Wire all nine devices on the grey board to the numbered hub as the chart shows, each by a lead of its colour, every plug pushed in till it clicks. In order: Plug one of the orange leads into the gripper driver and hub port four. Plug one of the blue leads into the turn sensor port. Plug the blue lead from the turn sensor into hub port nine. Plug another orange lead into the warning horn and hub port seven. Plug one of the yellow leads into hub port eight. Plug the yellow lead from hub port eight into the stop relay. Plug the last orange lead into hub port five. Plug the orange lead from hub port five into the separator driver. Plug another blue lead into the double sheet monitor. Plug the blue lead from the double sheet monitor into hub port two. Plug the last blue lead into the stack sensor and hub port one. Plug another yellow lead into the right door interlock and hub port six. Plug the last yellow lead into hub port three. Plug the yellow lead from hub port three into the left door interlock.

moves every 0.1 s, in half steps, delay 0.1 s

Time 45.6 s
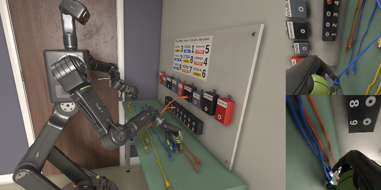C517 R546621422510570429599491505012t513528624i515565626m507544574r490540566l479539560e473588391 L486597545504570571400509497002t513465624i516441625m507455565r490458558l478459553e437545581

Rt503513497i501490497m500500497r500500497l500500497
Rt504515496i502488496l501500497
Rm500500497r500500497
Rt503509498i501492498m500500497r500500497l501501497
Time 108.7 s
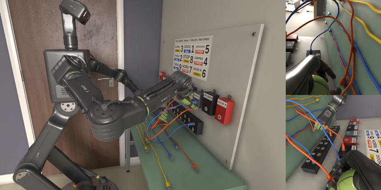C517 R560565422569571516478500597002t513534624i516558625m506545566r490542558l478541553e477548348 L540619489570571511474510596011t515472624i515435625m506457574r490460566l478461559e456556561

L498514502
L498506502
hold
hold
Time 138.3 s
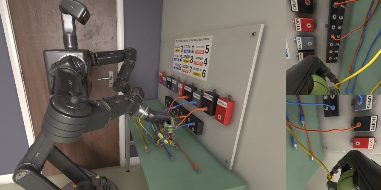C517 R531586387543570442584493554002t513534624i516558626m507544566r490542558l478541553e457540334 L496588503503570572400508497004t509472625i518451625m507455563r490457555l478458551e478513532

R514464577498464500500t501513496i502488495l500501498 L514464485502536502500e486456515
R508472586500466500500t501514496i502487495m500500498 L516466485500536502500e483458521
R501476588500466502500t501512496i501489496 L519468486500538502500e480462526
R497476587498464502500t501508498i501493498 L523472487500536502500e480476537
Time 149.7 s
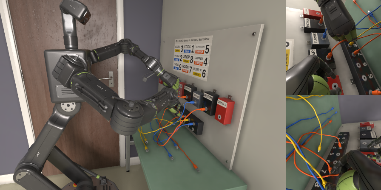C517 R552589455566574515479500598011t515528624i515566626m506543574r490540566l478539559e487552362 L552567491552576539445494584012t515472625i515434625m507456575r490460567l478460559e468499548

R424462490500534498500 L473522502498504500500
R433464489500538498500 L475528503497508497500
R440466483500540498500 L477530503497512497500
R460470467502540498500 L483532502497514497500
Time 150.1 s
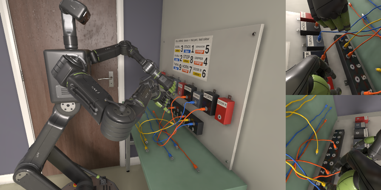C517 R535581452568573500502499600011t515528624i515565626m506544575r490540566l478539559e482554357 L547572491554576537448496585011t515472625i515434625m507456575r490460567l478460559e467503551

R481476449502540498500m500499500 L487532501497514495500e496528518
R502484437500540498500 L492534500497514495500
R515492434500540498500 L494534501497514495500
R521492433500538498500 L497534503497514497500
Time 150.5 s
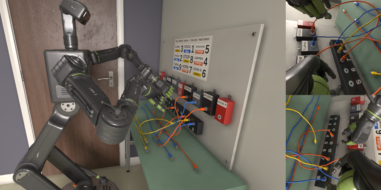C517 R531576441566572481531497595011t515528624i515565625m506543575r490540566l478539559e479555354 L544580491559575529457499590011t515472625i515434625m507456575r490460567l478460559e466509556

R520492435500538498500 L498534502497516497500
R518492434499538496500 L498534502497514495500
R519492432499538496500e492488488 L498532502495514495500
R519492432500538498500 L498532502497514495500
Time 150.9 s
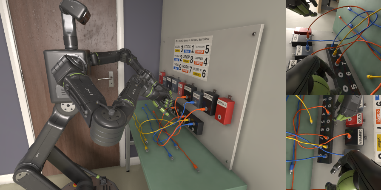C517 R535575426560572464556495583011t515528624i515565625m506543575r490540566l478539559e476554350 L544587491564574521467502594011t515472625i515434625m507456575r490460567l478460559e466517559

R519492432500540498500 L500532502497514495500
R519490432500540498500 L502534502497514497500
R521492433500538498500 L501534504495516497500
R523494433501538496500 L501534504495516495500
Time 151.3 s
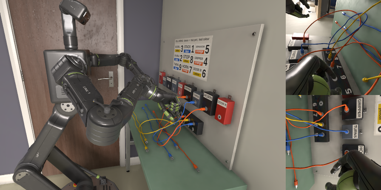C517 R539573410548571449577494563011t515528624i515565625m506543575r490540566l478539559e474551348 L545595490568573512477505597011t515472625i515434625m507456575r490460567l478460559e465524561

R522498435501538496500 L503532505497514495500
R525512442500538498500 L507534504497512497500
R530532455500538498500 L511534505497512497500
R536562475500534498500 L513536505498508498500
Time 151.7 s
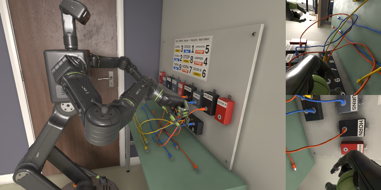C517 R544574395533571438592491539011t515528624i515565625m506543575r490540566l478539559e474551347 L546602491570571503487509599011t515472625i515434625m507456575r490460567l478460559e464531561

R539586492498526498500e518542541 L513532505
R537598500498514498500e511540535 L511526505
R536600504e504538529 L509522504
R534598503 L507520504
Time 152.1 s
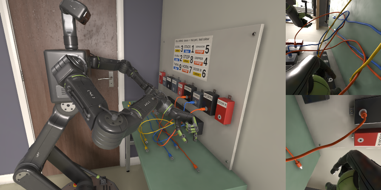C517 R552591391520571433598491520011t515528624i515565625m506543575r490540566l478539559e477559354 L549610491571571500491510599011t515472625i515434625m507456575r490460567l478460559e465537558

R532588503 L505516505
R526570504 L505512505
R518548504 L503510503
R507524504 Lt501500500
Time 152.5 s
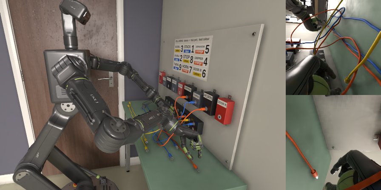C517 R559610391520571432598491519011t515528624i515565625m506543575r490540566l478539559e477566360 L551614492571570500491509599011t515472625i515434625m507456575r490460567l478460559e466540556

hold
hold
L498498502
hold
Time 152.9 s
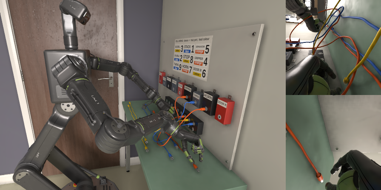C517 R561613392521571433597490520011t515528624i515565625m506543575r490540566l478539559e477568361 L551615492571570500491509599011t515472624i515434625m507456575r490460567l478460559e466541556

L498500502500502500500
L496508499499506504500
L496516501498510508500
L498522502498510508500
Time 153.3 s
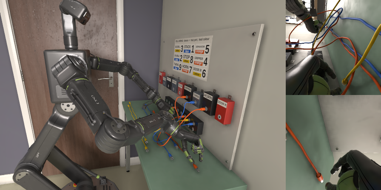C517 R561614392521571433597490520011t515528624i515565625m506543575r490540566l478539559e477568361 L551616492569572498494509599011t515472624i515434625m507456575r490460567l478460559e467540555

L498524502498508508500
L498522502
L498514502
hold
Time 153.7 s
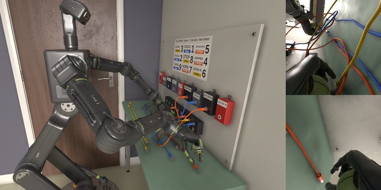C517 R561614392521571433597490520011t515528624i515565625m506543575r490540566l478539559e477568361 L551622492566575494498510599011t515472624i515434625m507456575r490460567l478460559e469540551

L496500501t500500499
hold
hold
hold
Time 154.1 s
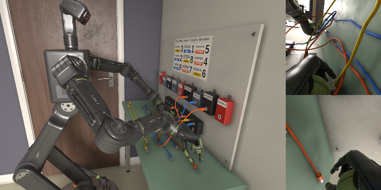C517 R561614392521571433597490520011t515528624i515565625m506543575r490540566l478539559e477568361 L551622492566575494498510599011t515472624i515434625m507456575r490460567l478460559e469541551

L497498505
L496498507t500497501i500504500
Lt500498501
L497498503t500497500i500504500
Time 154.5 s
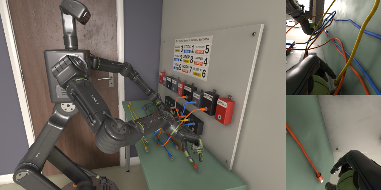C517 R561614392521571433597490520011t515528624i515565625m506543575r490540566l478539559e477568361 L551622492566575494498510599009t515471624i515436625m507456575r490460567l478460559e469541551

Lt500496500i500505500
Lt500496500
Lt500496500i501505500
Li501504499r500500499
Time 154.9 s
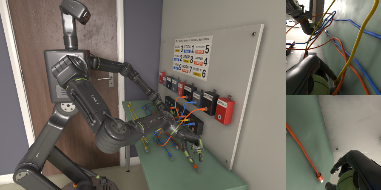C517 R561614392521571433597490520011t515528624i515565625m506543575r490540566l478539559e477568361 L551622493566575494498510599004t515468625i515440626m507456575r490460567l478460559e469541551

Lt501491498i502510497m500500498r500499498l501500498
Lt501486496i502515495m500500497r500500497
Lm500500497r500500497l501499497
Lm500500497r500500497
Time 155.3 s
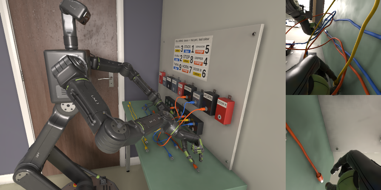C517 R561614392521571433597490520011t515528624i515565625m506543575r490540566l478539559e477568361 L551622493566575494498510599002t515466625i516442626m507456572r490460564l479460558e469541551

Lt501486495i502514495m500500497r500500497l501500498
Lm500500497r500500497l500500498
Lm500500497l500500498
Lm500500497r500499497l500500498
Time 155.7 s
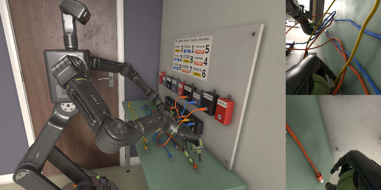C517 R561614392521571433597490520011t515528624i515565625m506543575r490540566l478539559e477568361 L551622493566575494498510599002t515466624i516442626m507456569r490460561l479460555e469541551

hold
L498496502m500500497r500499497l500499498
L498492502
L496486501
L494480501m500499498r500499499l500499499
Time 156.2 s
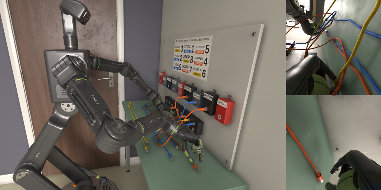C517 R561614392521571433597490520011t515528624i515565625m506543575r490540566l478539559e477568361 L551621493566575494498510599002t515466624i516442626m507456565r490459557l478459552e469541552

L488464497
L483446492
L480424489502494498500r500499499
L480408489507488497500
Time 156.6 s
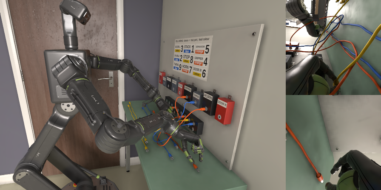C517 R561614392521571433597490520011t515528624i515565625m506543575r490540566l478539559e477568361 L548613492566575495497510599002t515466624i516442626m507455563r490458557l478458551e468535555

L479398491507484495500
L481396494509482496500
L484394499509482496500
L490394500509482496500
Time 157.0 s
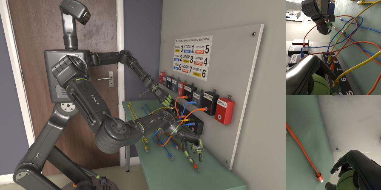C517 R561613392521571433597490520011t515528624i515565625m506543575r490540566l478539559e477568361 L545591490569572507485504599002t515466624i516442626m507455563r490458556l478458551e466519559

L503402507507488497500
L514416511502494498500
L521436515
L520458513500498500500
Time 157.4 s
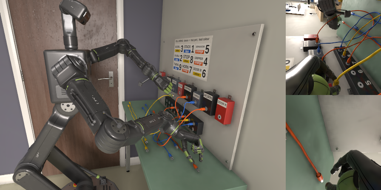C517 R561614392521571433597490520011t515528624i515565625m506543575r490540566l478539559e477568361 L547572492569571515478501598002t515466624i516442626m507455563r490458556l478458551e463499556

L510478508
L501492504
hold
hold
hold
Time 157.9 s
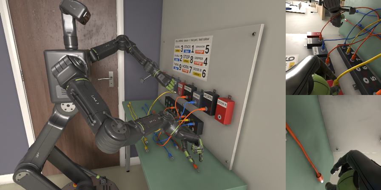C517 R561614392521571433597490520011t515528624i515565625m506543575r490540566l478539559e477568361 L549568494569571516477500597002t515466624i516442626m507455563r490458556l478458551e462493553

hold
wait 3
L505502497501492496500
L511506494504482491500
L513506495504480491500
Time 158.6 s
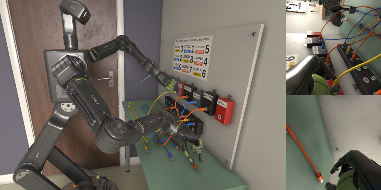C517 R561613392521571433597490520011t515528624i515565625m506543575r490540566l478539559e477568361 L550569493569570517475500597002t515466624i516442626m507455563r490458556l478458551e463494553

L513502497502484492500
L513498499501490494500
L508498502
L503498503499500504500
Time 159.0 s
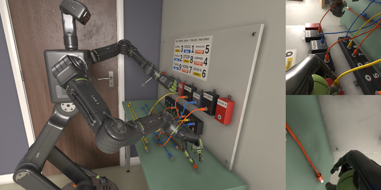C517 R561614392521571433597490520011t515528624i515565625m506543575r490540566l478539559e477568361 L553570493570566527464500593002t515466624i516442626m507455563r490458556l478458551e466500553

L502498502497502512500
L503496503496502518500
L505494503493500521500
L505492503495498515500
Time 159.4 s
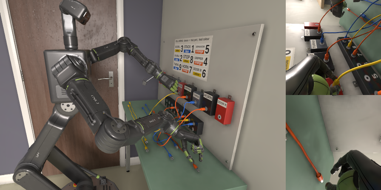C517 R561613392521571433597490520011t515528624i515565625m506543575r490540566l478539559e477568361 L554570493565571526465499593002t515466624i516442626m507455563r490458556l478458551e466495547

hold
L499498504
hold
hold
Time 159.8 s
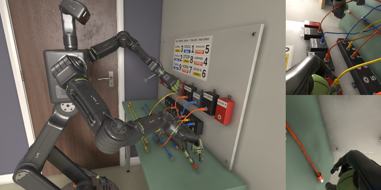C517 R561614391521571433597490520011t515528624i515565625m506543575r490540566l478539559e477568362 L555569493560576525464498593002t515466624i516442626m507455563r490458556l478458551e466488540

hold
hold
L503498507t501484495i503517494
L506496510t502476491i505525489
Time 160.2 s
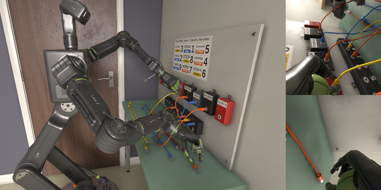C517 R561613392521571433597490520011t515528624i515565625m506543575r490540566l478539559e477568362 L555569493560576525464498593002t515466624i516442626m507455563r490458556l478458551e466488540

L513496513t502474489i505527487
L521498515t502473489
L521498517i505527487
L517498516t500473489
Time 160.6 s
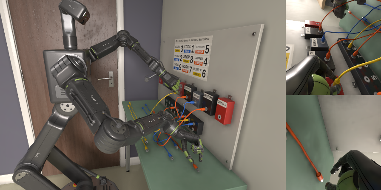C517 R560613391521571433597490520011t515528624i515565625m506543575r490540566l478539559e477568362 L556569493560576524465498593001t517465624i517443626m507455563r490458556l478458551e467486537

L513498513
hold
hold
L505500507
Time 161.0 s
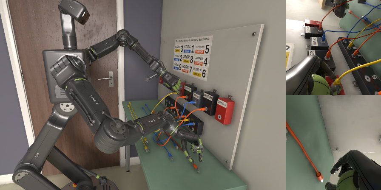C517 R560613392521571433597490520011t515528624i515565625m506543575r490540566l478539559e477568362 L557569494560577524465499594002t517466624i517443625m507455563r490458556l478458551e467486535

L499500504t500479492i503520491
L500500502t500493498i501507498
Lt501501500i501499500
Lt501503500i501497500
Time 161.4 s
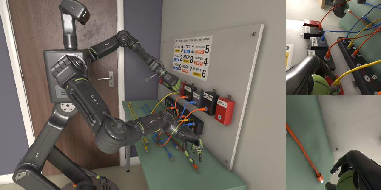C517 R561614392521571433597490520011t515528624i515565625m506543575r490540566l478539559e477568362 L556569493560576524464498593003t516467624i516443625m507455563r490458556l478458551e467487537

L499498504t501504500i500495500
Lt499505500i499492500m500502503r500500503l501502503
Lt499503500m500501504r500501504l500501503
Lt499501500i499497500m500502508r500502507l500501504
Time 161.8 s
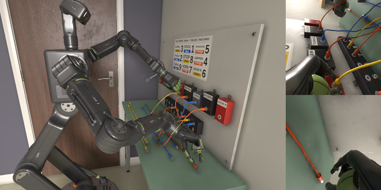C517 R561614392521571433597490520011t515528624i515565625m506543575r490540566l478539559e477568362 L557569494560576525464498593010t517471625i517438626m507455564r490458557l478458552e467487537

Lt499499500i499500500m499501507r500500504
L492496500m500500503r500500504l501502504
L484494499m500500502r500500502e497504516
L476488497m500500502r500500502l501501503e492504525
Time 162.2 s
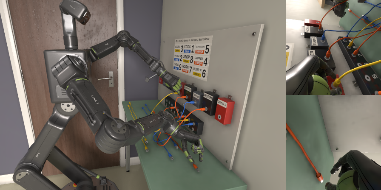C517 R561614392521571433597490520011t515528624i515565625m506543575r490540566l478539559e477568361 L557569494560576525464498593011t515472625i515435626m506457572r490459563l478460556e467487538

L468484495r500500502e489504530
L453480490m500499502r500501501e483504539
L436478486r500501501e478504544
L417476486e469498548
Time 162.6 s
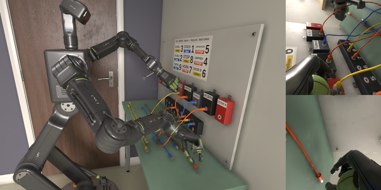C517 R561614392521571433597490520011t515528624i515565625m506543575r490540566l478539559e477568361 L550566492560576525464498593011t515472625i515435626m507457573r490459566l479461559e464488546

R498496502 L405476496e462494551
L412492530e453502563
L426510568
L439522591
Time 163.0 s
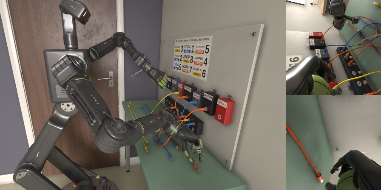C517 R561613391521571433597490520011t515528624i515565625m506543575r490540566l478539559e477567362 L532562492561576525464499593011t515472625i515435626m507457574r490460566l479461559e455488558

L446526597e427538582
L448528595e420556583
L450528589502498500500e421562571
L461520567502484500500e442558551
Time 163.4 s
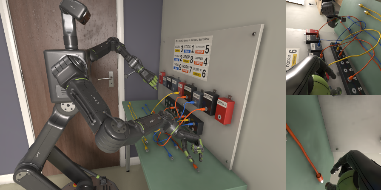C517 R561613392521571433597490520011t515528624i515565625m506543575r490540566l478539559e477568362 L521567512561576525464499593011t515472625i515435626m507457574r490460566l479461559e440497577

R498498502 L476512542500470498500e474546525
L487508524501464496500
L490506518501462496500
L490504518501462496500
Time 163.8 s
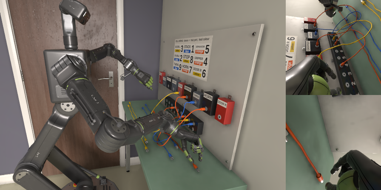C517 R561613392521571433597490520011t515528624i515565625m506543575r490540566l478539559e477568362 L514571524556575535448499585011t515472625i515435626m507457574r490460566l479461559e431507584

R498498500498500500500 L490506518501462496500
L490506518501462496500
L490508518501462494500
L492512517501462494500
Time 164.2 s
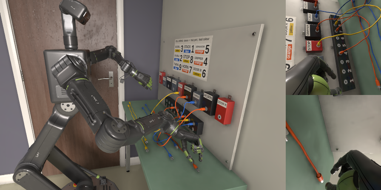C517 R561614392521570432597490520011t515528624i515565625m506543575r490540566l478539559e477568362 L512573528546573550426500567011t515472625i515435626m507457574r490460566l479461559e435511583

L497514516501462496500
L501516515501462496500e546508475
L502520511501462496500e552510468
L504522509501462496500e553518464
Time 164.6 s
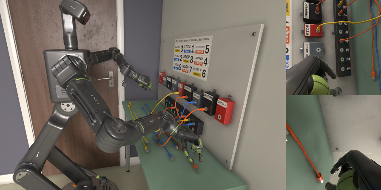C517 R561613392521570432597490520011t515528624i515565625m506543575r490540566l478539559e477568362 L512576532533572561410503544011t515472625i515435626m507457574r490460566l479461559e443514579

L507522508501462496500e551520464
L509522506503462497500
L509522504503464497500
R498496502 L509522504501464496500
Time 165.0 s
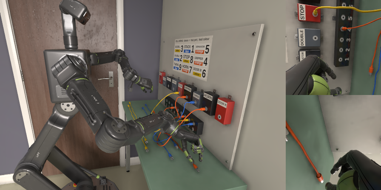C517 R561614392521570432597490520011t515528624i515565625m506543575r490540566l478539559e477568362 L513581534516571569402506517011t515472625i515435626m507457574r490460566l479461559e454518572

L511522505501462496500
L513530507501464496500
L517544508501468496500
L524566513501482496500e523540468
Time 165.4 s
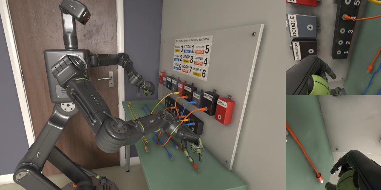C517 R561613392521570432597490520011t515528624i515565625m506543575r490540566l478539559e477568362 L515587535498570571401508490011t515472625i515435626m507457574r490460566l479461559e462525564

L531588517e516542475
L531594519
L529588517
L524568513
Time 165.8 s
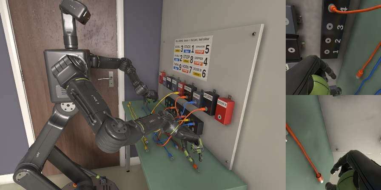C517 R561613392521570432597490520011t515528624i515565625m506543575r490540566l478539559e477568362 L521604538493570571402509481011t515472625i515435626m507457574r490460566l479461559e466534558

L514544509
L507522506
hold
hold
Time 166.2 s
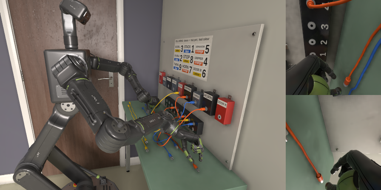C517 R561613392521570432597490520011t515528624i515565625m506543575r490540566l478539559e477568362 L525615540493570571402509482011t515472625i515435626m507457574r490460566l479461559e466541555

R498498502
L498500502t500498500i500502500
L498506500t500494498i500506498m500500499r500500499l500500499
L498514498t500499500i500502500m499500500r499500500l500500501
R498504502500498500500 L498520498498500500500
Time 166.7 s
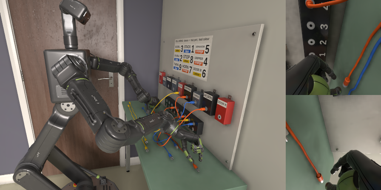C517 R561613392521570432597490520011t515528624i515565625m506543575r490540566l478539559e477568362 L525616540494570571402510482008t515470624i515437625m507457574r490460566l479461559e466542555

R496512501 L498524500t500502501r500500501l500500501
R496520499500498500500 L498520500
R496524499500498500500 L500514500e504502493
R496524499 L502508500
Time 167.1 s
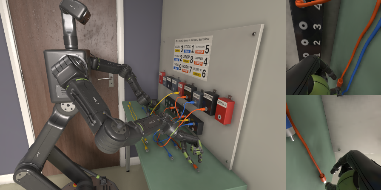C517 R560616392522571433597490521011t515528624i515565625m506543575r490540566l478539559e476569362 L525621540494571571402509482008t515470625i515437626m506457574r490460566l479461560e466545554

R498518502 L504504501
R498512500 L502504502
R498508502 L500504502
R498504502
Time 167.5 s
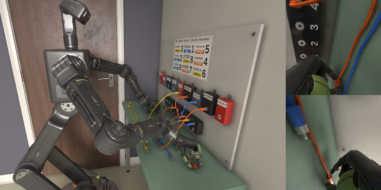C517 R560621392522571433597490522010t514529624i515565625m506543575r490540566l478539559e476570363 L526622540494571571402510482008t514470625i515437626m506457574r490460566l479461560e467545553

Rt502499500
hold
Rt504499501
Rt503503501i500495500 Lt502494500i500506500
Rt503504501
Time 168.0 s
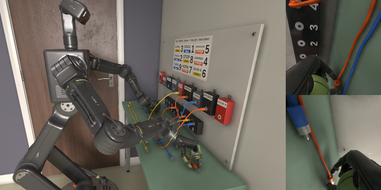C517 R560621392522570433597490522010t513529624i515565625m506543575r490540566l478539559e476570363 L526623540494571571402509482008t513470624i515437626m506457574r490460566l479461560e467545552

Rt502505500i500494500 Lt502494500i501506500
Rt502507500i500494500 Lt502498499
Rt503507500i501494500 Lt502493498i501507498m500500499r500500499l500500499
Rt503504500i500497500 Lt503488496i502512495m501500497r500500497l501500497
